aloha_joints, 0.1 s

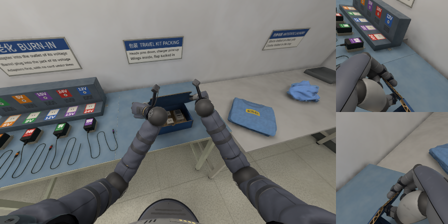R joints 31 14 -29 108 -12 -79 103, 654 -129 179, 68 44 -59, 57 -82 4, 2, tips 11 34 124, 16 59 125, 7 44 69, -10 42 60, -21 40 55. L joints 25 -2 -33 112 -49 -103 113, 577 144 178, 80 -3 -59, -6 -100 -4, 2, tips 7 -35 123, 16 -60 126, 7 -45 64, -10 -42 59, -22 -42 52. Torso joints 724. Head 1 46. Camera 130 2 587, 70 2 -72, 3 -100 0
[0.437, -0.026, -0.581, 1.951, -0.850, -1.804, 1.973, 0.03, 0.007, -0.035, 0.123, 0.016, -0.060, 0.126, 0.007, -0.045, 0.064, -0.010, -0.042, 0.059, -0.022, -0.042, 0.052, 0.542, 0.238, -0.504, 1.889, -0.206, -1.372, 1.796, 0.02, 0.011, 0.034, 0.124, 0.016, 0.059, 0.125, 0.007, 0.044, 0.069, -0.010, 0.042, 0.060, -0.021, 0.040, 0.055, 0.724, 0.025, 0.801]

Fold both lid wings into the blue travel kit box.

[0.436, -0.027, -0.582, 1.952, -0.854, -1.804, 1.976, 0.55, 0.014, 0.001, 0.124, 0.015, -0.093, 0.126, 0.007, -0.044, 0.069, -0.010, -0.040, 0.065, -0.021, -0.040, 0.056, 0.543, 0.237, -0.505, 1.888, -0.209, -1.375, 1.798, 0.25, 0.016, 0.019, 0.124, 0.015, 0.075, 0.125, 0.007, 0.044, 0.072, -0.010, 0.039, 0.064, -0.020, 0.038, 0.057, 0.724, 0.025, 0.801]
